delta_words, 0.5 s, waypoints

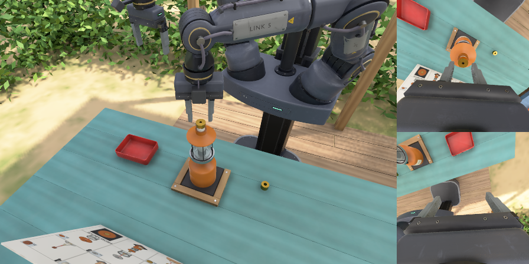R -164 339 728, 0 100 0, -81 0 59, 110. L -10 408 453, 0 100 0, 100 0 -2, 42. Base. Camera 710, -3 72 70, 100 4 0

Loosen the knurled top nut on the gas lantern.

R right 0 tipaway 0 L right 1 down 18 away 2
